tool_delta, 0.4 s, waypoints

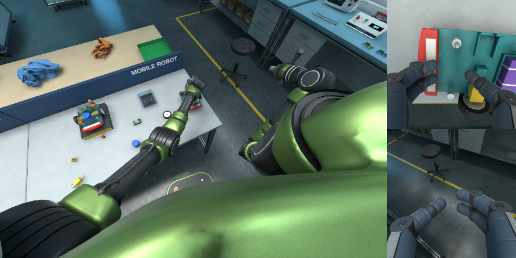R 418 442 523, 35 57 74, 90 0 -44, 14, tips 0 -16 146, 12 15 147, -12 14 147. L -7 724 560, 1 100 -1, -35 1 94, 39, tips 0 28 145, 12 -28 146, -12 -28 146. Base. Camera 1634, 0 90 43, 100 0 0

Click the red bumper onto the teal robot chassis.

R500500501500500500499t500500500i500500500m500500500 L501499520499500500499t500499501i500501500m500501501 B500500500
